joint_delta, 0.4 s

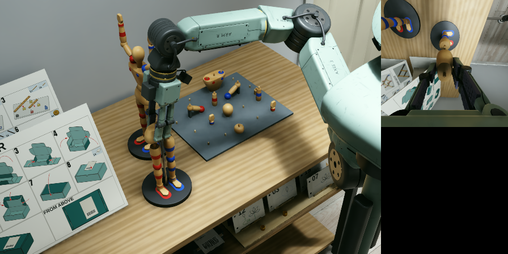R joints 28 110 -76 104 -64 86 167, 629 267 233, 0 21 -98, -100 -6 -1, 35. Torso joints 605. Base. Camera -206 700 1058, 63 -40 -66, -57 -82 -5

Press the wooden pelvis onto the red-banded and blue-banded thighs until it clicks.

R509498493510495499500465 B500500500
